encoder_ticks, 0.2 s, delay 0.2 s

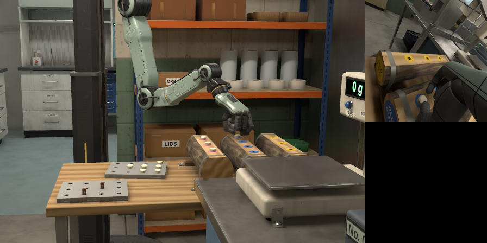R joints 41 9 110 -2 -81 3, 497 -347 922, 0 0 -100, 71 -70 0, 11, tips 22 36 128, 23 79 131, 8 53 90, -13 48 80. Torso joints 705. Base. Camera 294 -2102 1302, 0 98 -18, 100 0 1
2515,2148,3295,2025,1122,2081,11,22,36,128,23,79,131,8,53,90,-13,48,80,705,0,0,2048

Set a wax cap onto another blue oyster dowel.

2579,2134,3385,2063,1047,2026,23,22,27,129,23,85,130,8,53,89,-13,48,80,705,0,0,2048
